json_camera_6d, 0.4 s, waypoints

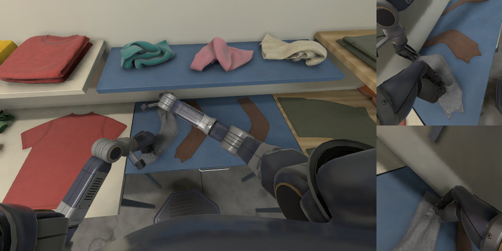R -131 -103 788, -4 42 91, -27 -88 40, 0, tips 13 45 123, 22 49 125, 5 53 126, -12 47 122, -27 49 109. L -170 107 658, 3 50 87, -59 71 -39, 0, tips 16 -30 123, 21 -45 124, 4 -42 123, -13 -47 122, -27 -49 109. Base. Head -10 58. Camera 1464, 0 -53 -85
{"right": {"position": [-0.131, -0.103, 0.788], "rotation": [-0.962, 0.232, -0.145, -0.271, -0.878, 0.396], "gripper": 0.000, "thumb": [0.013, 0.045, 0.123], "index": [0.022, 0.049, 0.125], "middle": [0.005, 0.053, 0.126], "ring": [-0.012, 0.047, 0.122], "little": [-0.027, 0.049, 0.109]}, "left": {"position": [-0.170, 0.107, 0.658], "rotation": [0.810, 0.498, -0.309, -0.586, 0.711, -0.389], "gripper": 0.000, "thumb": [0.016, -0.030, 0.123], "index": [0.021, -0.045, 0.124], "middle": [0.004, -0.042, 0.123], "ring": [-0.013, -0.047, 0.122], "little": [-0.027, -0.049, 0.109]}, "base": [0.000, 0.000, 0.000], "head": [-0.173, 1.014]}

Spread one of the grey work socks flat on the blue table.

{"right": {"position": [-0.137, -0.097, 0.798], "rotation": [-0.962, 0.231, -0.145, -0.272, -0.854, 0.443], "gripper": 0.000, "thumb": [0.020, 0.078, 0.102], "index": [0.018, 0.027, 0.113], "middle": [0.005, 0.040, 0.120], "ring": [-0.012, 0.048, 0.122], "little": [-0.027, 0.049, 0.109]}, "left": {"position": [-0.175, 0.114, 0.666], "rotation": [0.811, 0.498, -0.308, -0.585, 0.712, -0.389], "gripper": 0.000, "thumb": [0.019, -0.064, 0.108], "index": [0.018, -0.027, 0.113], "middle": [0.005, -0.036, 0.120], "ring": [-0.013, -0.048, 0.122], "little": [-0.027, -0.049, 0.109]}, "base": [0.000, 0.000, 0.000], "head": [-0.172, 1.014]}
